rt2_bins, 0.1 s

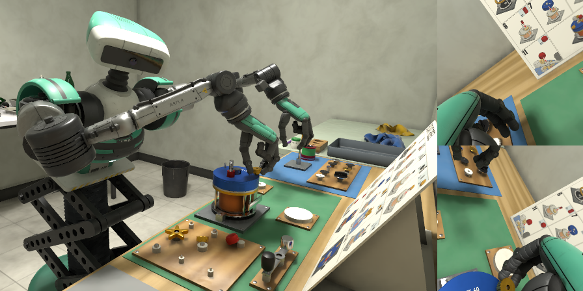R 632 -12 117, 0 -1 -100, 73 68 0, 14, tips 14 32 124, 25 61 125, 6 61 125, -10 43 56, -22 42 51. L 637 235 132, 0 0 -100, -100 -9 0, 29, tips 15 -24 124, 24 -69 125, 6 -69 125, -10 -40 66, -22 -40 59. Base. Camera 923 -683 356, -49 83 -25, 85 52 5

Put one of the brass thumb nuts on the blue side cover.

0 128 129 128 128 128 85 254 128 128 128 128 128 128 128 128 128 128 128 128 128 128 128 128 128 128 128 128 128 177 128 128 128 128 128 128 128 128 128 128 128 128 128 128 128 128 128 128
